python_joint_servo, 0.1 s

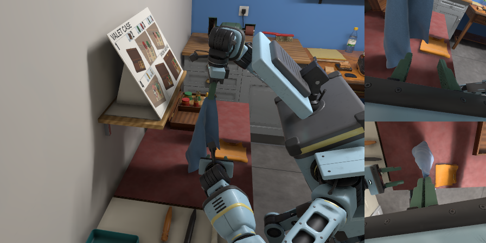R joints 154 17 -77 84 -67 112 -116, 470 -58 340, 10 -1 -99, 17 -99 2, 2. L joints 105 58 -73 125 124 -36 -44, 427 56 142, 0 -94 -35, -100 0 0, 50. Torso joints 309. Base. Camera 430 918 818, 13 -84 -52, -99 -16 2
right.servo_j([2.688, 0.292, -1.344, 1.460, -1.171, 1.949, -2.017])
right.gripper.move(0.002)
left.servo_j([1.825, 1.005, -1.278, 2.183, 2.158, -0.629, -0.774])
left.gripper.move(0.050)
torso.move(0.309)
base.move(0.000, 0.000, 0.000)

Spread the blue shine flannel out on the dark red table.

right.gripper.move(0.000)
